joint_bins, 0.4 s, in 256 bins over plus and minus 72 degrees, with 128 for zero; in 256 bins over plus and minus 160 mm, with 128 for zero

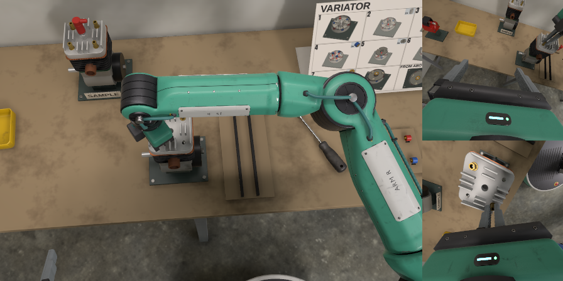R joints 108 10 -99 69 -72 91 146, 664 9 252, 0 0 -100, -100 -4 0, 9. L joints 50 58 -6 124 -105 95 20, 546 351 363, 72 -29 -64, -38 -93 -1, 110. Torso joints 558. Base. Camera 305 87 1113, 31 -20 -93, -55 -83 -1

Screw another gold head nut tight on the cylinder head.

126 129 131 128 126 129 97 56 128 128 128 128 128 128 128 255 128 128 128 128
